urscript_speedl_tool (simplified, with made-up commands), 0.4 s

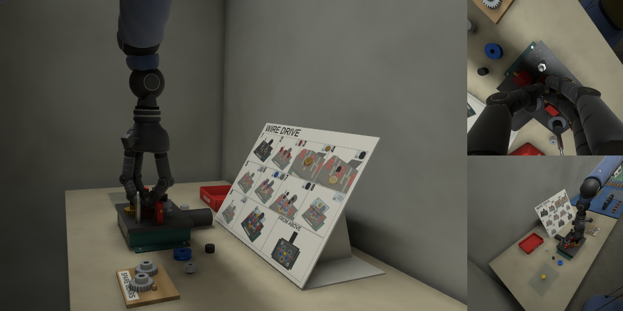R -192 229 866, 0 100 0, -91 0 41, 0, tips 0 -11 175, 15 10 178, -15 9 178. Camera 323, 0 14 99, 100 -3 0

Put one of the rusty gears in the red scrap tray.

speedl(in_tool([0.001, 0.006, -0.040, 0.00, 0.00, 0.00]), a=5)
rq_move(255)
set_thumb([0.000, 0.004, -0.002])
set_index([0.000, 0.000, 0.000])
set_middle([0.000, -0.002, -0.003])
